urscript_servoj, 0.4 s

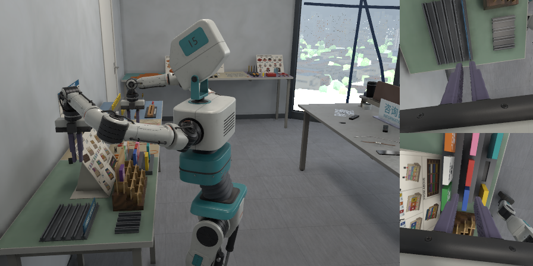R joints 116 33 -122 67 -61 84 -88, 567 -264 247, -1 5 -100, -91 -42 -1, 32. L joints 128 61 -111 93 108 -101 -35, 451 370 323, 1 -1 -100, -91 -42 -1, 14. Torso joints 392. Base. Camera -471 1466 864, 33 -89 -31, -94 -34 0
servoj([2.0324, 0.5766, -2.1241, 1.1777, -1.0567, 1.4613, -1.5405]) # right
rq_move(191) # right
servoj([2.2271, 1.0642, -1.9291, 1.6167, 1.8897, -1.7688, -0.6102]) # left
rq_move(228) # left
set_torso([0.392])
set_base([0.000, 0.000, 0.0000])

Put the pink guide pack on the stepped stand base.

servoj([1.9012, 0.5897, -2.1275, 0.9141, -1.1151, 1.4546, -1.7843]) # right
servoj([2.2262, 1.0636, -1.9295, 1.6154, 1.8896, -1.7687, -0.6111]) # left
set_base([0.000, 0.000, 0.0001])
